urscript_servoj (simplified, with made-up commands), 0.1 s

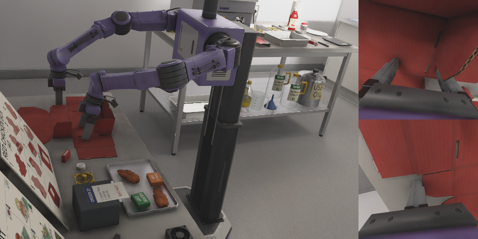R joints 88 10 53 43 -41 -76 49, 640 -158 852, 0 0 -100, 1 100 0, 0. L joints 84 31 71 88 -89 -72 84, 567 123 858, 26 0 -96, 1 100 0, 94. Torso joints 803. Base. Camera 754 1462 1603, -36 -82 -44, -93 34 13
right: servoj([1.5401, 0.1723, 0.9213, 0.7489, -0.7101, -1.3261, 0.8531])
right: rq_move(255)
left: servoj([1.4691, 0.5497, 1.2478, 1.5414, -1.5578, -1.2522, 1.4645])
left: rq_move(1)
set_torso([0.803])
set_base([0.000, 0.000, 0.0000])

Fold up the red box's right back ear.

right: servoj([1.5151, 0.1394, 0.9326, 0.6910, -0.6969, -1.3451, 0.8424])
left: servoj([1.4478, 0.5353, 1.2435, 1.5099, -1.5689, -1.2313, 1.4441])
set_torso([0.801])
set_base([0.000, 0.000, 0.0004])
